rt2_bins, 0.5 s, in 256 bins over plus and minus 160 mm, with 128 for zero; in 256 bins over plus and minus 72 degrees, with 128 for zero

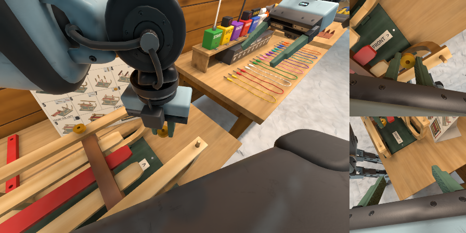R 432 -356 369, -1 71 -71, 100 1 -1, 96. L 347 -50 267, 0 0 -100, -51 -86 0, 29. Base. Head -20 52. Camera 197 -26 514, 58 -21 -79, -34 -94 0

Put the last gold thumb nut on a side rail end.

0 128 128 128 128 128 128 33 128 128 128 128 128 128 255 57 142 155 128 128
